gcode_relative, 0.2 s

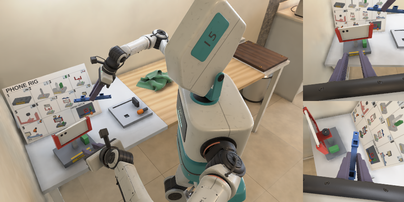R 530 -272 229, 54 7 -84, 13 -99 0, 17. L 499 38 216, 54 -64 -55, -76 -65 1, 33. Base. Camera 293 639 954, -4 -77 -64, -100 5 0

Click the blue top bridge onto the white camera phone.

T1 G91 G1 X17.5 Y42.0 Z15.6 A-0.3 B0.0 C7.8 S0.0
